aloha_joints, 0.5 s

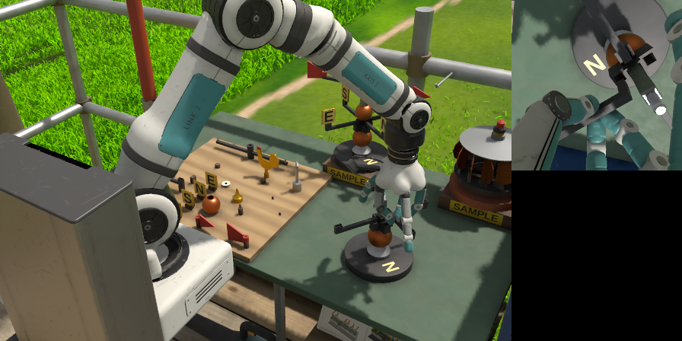R joints 33 29 104 0 47 4, 510 -285 160, 0 0 -100, 81 -59 0, 5, tips 0 -10 147, 89 -29 145, 6 8 147, -6 8 147, -98 -32 141. Torso joints 652. Base. Camera -421 -590 901, 68 49 -54, 56 -83 -5
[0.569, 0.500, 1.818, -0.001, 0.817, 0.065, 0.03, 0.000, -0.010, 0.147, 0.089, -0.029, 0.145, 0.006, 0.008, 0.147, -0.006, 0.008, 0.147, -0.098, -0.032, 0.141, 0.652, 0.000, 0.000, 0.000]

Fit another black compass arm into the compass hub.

[0.561, 0.519, 1.824, -0.022, 0.791, 0.082, 0.00, 0.000, 0.005, 0.136, 0.089, -0.029, 0.145, -0.002, -0.006, 0.137, 0.001, -0.005, 0.138, -0.100, -0.032, 0.140, 0.652, 0.000, 0.000, 0.000]
